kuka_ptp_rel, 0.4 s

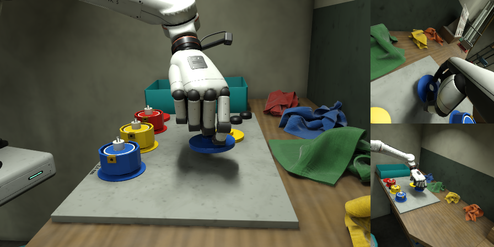R joints -23 28 83 -62 76 71, 707 145 870, 1 0 -100, 61 -79 0, 19, tips 24 37 154, 24 94 156, 9 62 92, -14 58 82, -30 58 75. Torso joints 355. Base. Camera 898 -397 1095, -40 87 -30, 92 40 -5

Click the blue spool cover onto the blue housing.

PTP_REL {A1 0.16, A2 -12.75, A3 14.04, A4 -0.01, A5 -1.19, A6 1.45}
GRIP(5.0)
SET_middle({middle_x 0.0, middle_y 1.2, middle_z -0.9})
SET_ring({ring_x 0.4, ring_y 1.6, ring_z -1.3})
SET_little({little_x -0.5, little_y 0.9, little_z -1.3})
